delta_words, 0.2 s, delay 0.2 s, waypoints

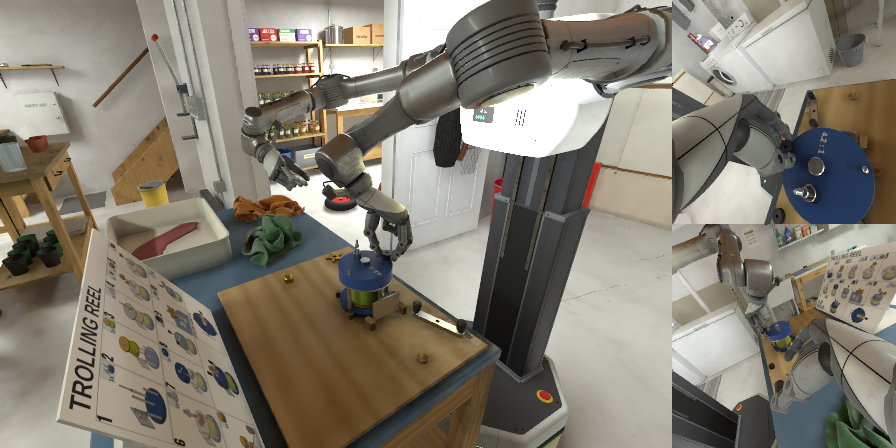R -97 287 902, 82 57 -5, -6 0 -100, 21, tips 15 24 122, 17 77 124, 7 47 80, -11 43 71. L 97 367 617, 1 100 0, -96 1 27, 17, tips 16 -33 134, 26 -67 135, 7 -67 136, -11 -47 60. Base. Camera 498, -2 43 90, 100 4 0

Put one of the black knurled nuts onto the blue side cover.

R right 0 tipaway 0t500500500i500500500m500500500r500501500 L left 1 cw 39 tipleft 1 close 15t500494499i499502500m500502499r500501500 B500500500
